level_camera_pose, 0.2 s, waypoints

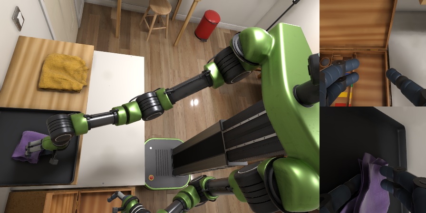R -292 859 133, -75 62 -25, -63 -78 -4, 21, tips 0 -20 146, 12 19 146, -12 19 147. L 19 922 -72, -64 77 -4, 2 7 100, 40, tips 0 29 145, 12 -28 146, -12 -28 147. Base. Camera 2041, 23 89 40, 97 -25 0
R427715283425562475437422496021t500500500i500500500m500500500 L505730232436577496502507600040t500500500i500500500m500500500 B500500500

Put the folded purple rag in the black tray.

Ri500499500 Lm500500499
